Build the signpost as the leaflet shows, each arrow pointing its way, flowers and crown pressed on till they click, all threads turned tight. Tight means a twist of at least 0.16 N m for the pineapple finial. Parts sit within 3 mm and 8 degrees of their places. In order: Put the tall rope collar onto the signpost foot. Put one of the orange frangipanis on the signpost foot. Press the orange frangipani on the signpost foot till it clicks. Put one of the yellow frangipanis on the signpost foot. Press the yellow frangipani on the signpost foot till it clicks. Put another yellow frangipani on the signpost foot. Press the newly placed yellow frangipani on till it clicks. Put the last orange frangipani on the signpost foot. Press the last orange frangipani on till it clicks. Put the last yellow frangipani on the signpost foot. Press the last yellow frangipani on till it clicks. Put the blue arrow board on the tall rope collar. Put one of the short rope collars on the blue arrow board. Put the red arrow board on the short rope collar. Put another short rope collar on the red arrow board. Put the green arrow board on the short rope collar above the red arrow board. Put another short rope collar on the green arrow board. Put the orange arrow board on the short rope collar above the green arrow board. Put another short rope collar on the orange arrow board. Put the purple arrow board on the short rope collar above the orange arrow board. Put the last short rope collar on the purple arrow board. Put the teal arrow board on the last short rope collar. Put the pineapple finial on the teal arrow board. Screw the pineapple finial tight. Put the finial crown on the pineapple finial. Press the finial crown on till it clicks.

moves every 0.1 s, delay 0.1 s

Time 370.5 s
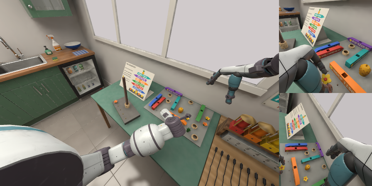C543 R601578340500600500495500600119t521486652i530630654m506630655e660566223 L559662351543587526553500415019t522470653i523417655m509445580e446656283 E522543

L500500501e487482538
Le489480538
Le490479537
Le492478536
Le493477535
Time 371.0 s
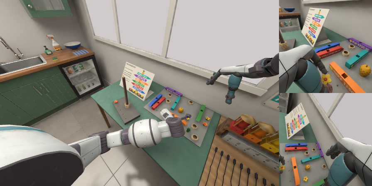C543 R601578340500600500495500600119t521486652i530630654m506630655e660566223 L559662351543586527553501415019t522470653i523417655m509445580e440646303 E522543

Le495475533
Le496474532
Le498474531
Le499474530
Le500472530
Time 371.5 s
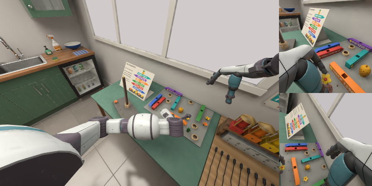C543 R601579340500600500495500600119t521486652i530630654m506630655e660566223 L559662351543586527553500415019t522470653i523417655m509445580e437630324 E522543

Le502471528
Le503470526
Le505470526
Le506469525
Le507469523
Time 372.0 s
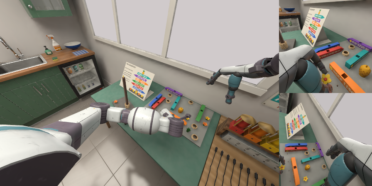C543 R601578340500600500495500600119t521486652i530630654m506630655e660566223 L558662351543586527553501415019t522470653i523417655m509445580e439614338 E522543

L501498500e509467522
Le510468520
Le511468519
Le511468518
Le508479511
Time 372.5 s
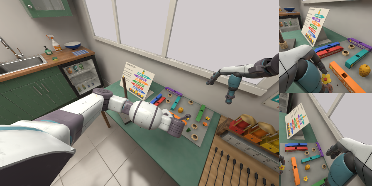C543 R601578340500600500495500600119t521486652i530630654m506630655e660566223 L558662351543586527553501415019t522470653i523417655m509445580e444596349 E522543

hold
hold
L499491501
L500481501500502500500e497489505
L500468500500503500500e495481508
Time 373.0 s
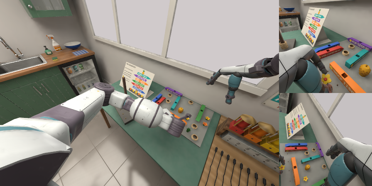C543 R601578340500600500495500600119t521486652i530630654m506630655e660566223 L558659351543587526553500415019t522470653i523417655m509445580e444592350 E522543

L500458500499504500500e494477509
L500450500499505500500e493474510
L500448500500505500500e493472510
L500446500500505500500e494471509
L500446501500505500500e494470509
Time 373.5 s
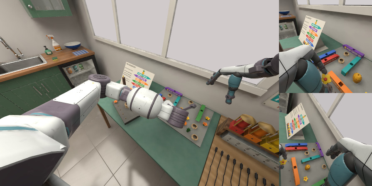C543 R601579340500600500495500600119t521486652i530630654m506630655e660566223 L558637351545586523546500411019t522470653i523417655m509445580e442581355 E522543

L499447501500505501500e493470508
L499446501500506501500e493470507
L497445502500506500500e490469506
L493448503499506500500e485470504
L488448506500506500500e477469502
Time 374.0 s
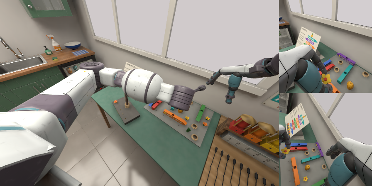C543 R601579340500600500495500600119t521486652i530630654m506630655e660566223 L558608351546587519537500407019t522470653i523417655m509445580e437565359 E522543

L482449508500507500500e470469500
L474456510499507500500e459474496
L467461513500507500500e450478492
L461466517500507500500e441481486
L455475518499507500500e436488480
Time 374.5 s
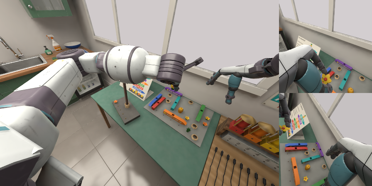C543 R601578340500600500495500600119t521486652i530630654m506630655e660566223 L546582356548587513525500403019t522470653i523417655m509445580e418550358 E522543

L452482519500507499500e432492474
L451489519500506499500e433495469
L450494520500506500500e436498465
L450497520500506500500e438499461
L449500520500505500500e442500458
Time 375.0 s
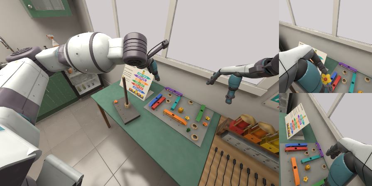C543 R601578340500600501495499600119t521486652i530630654m506630655e660566223 L521573366549587506513500401019t522470653i523417655m509445580e383545343 E522543

L449499520500505499500e447498455
L449500520500505499500e453497454
L449500520500505500500e458497455
L450499520500505500500e463496456
L450500520500505500500
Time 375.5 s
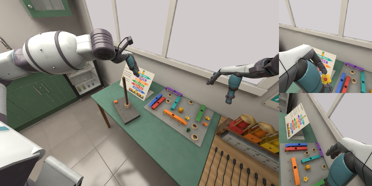C543 R601578340500600500495500600119t521486652i530630654m506630655e660566223 L493573377550587501503500400019t522470653i523417655m509445580e356544320 E522543

L450502520500505500500
L450504520499505500500
L450507520500505499500
L451512520500506499500
L454520519500506500500
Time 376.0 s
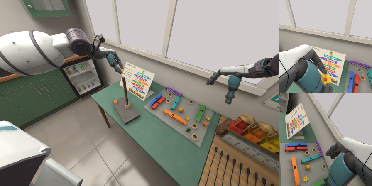C543 R601579340500600500495500600119t521486652i530630654m506630655e660566223 L463575389550587495491500400019t522470653i523417655m509445580e339542295 E522543

L458527518500506500500
L464536515500507500500
L469542513500507500500
L477547510500506500500
L483550507501506500500
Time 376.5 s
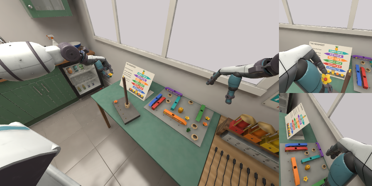C543 R601579340500600500495500600119t521486652i530630654m506630655e660566223 L444591397549587489479499402019t522470653i523417655m509445580e336542289 E522543

L490552504501506500500
L495553503500505500500
L498554501500505500500
L500554501500505500500
L500554501500505500500
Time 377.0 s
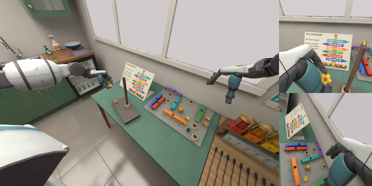C543 R601579340500600500495500600119t521486652i530630654m506630655e660566223 L439623399548586484467500405019t522470653i523417655m509445580e339546295 E522543

L500554501500505500500
L500554501501505501500e511513519
L500554500501504501500
L500550501500504500500
L500547500500504500500
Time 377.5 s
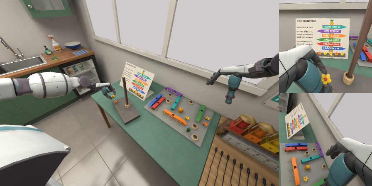C543 R601579340500600500495500600119t521486652i530630654m506630655e660566223 L439649399546587480459500409019t522470653i523417655m509445580e344552303 E522543

L500536500501503500500
L499524500500502501500
L499511500
hold
L500500500501500500500
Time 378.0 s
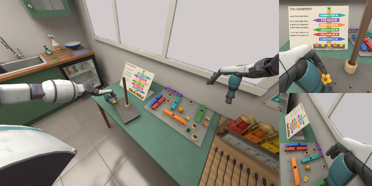C543 R601578340500600500495500600119t521486652i530630654m506630655e660566223 L439666399544587477454499411019t522470653i523417655m509445580e349560308 E522543

hold
L500500500
L501500500
L506501497
L513502494
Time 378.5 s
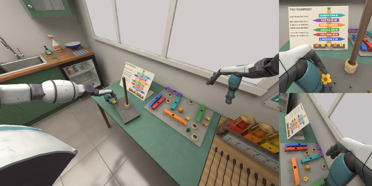C543 R601578340500600500495500600119t521486652i530630654m506630655e660566223 L440666398544587477455500411019t522470653i523417655m509445580e349560309 E522543

L518504492
L518506493
L512508495
L506510497
L501510499
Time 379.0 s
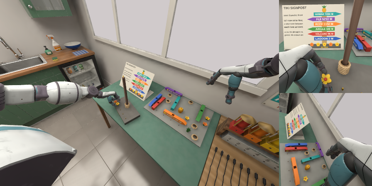C543 R601579340500600500495500600119t521486652i530630654m506630655e660566223 L447669395544587477454500411019t522470653i523417655m509445580e350561310 E522543

L500508500
L500504500
hold
hold
L500501500t501490498i501511497m500500499
Lt500497499i500504499
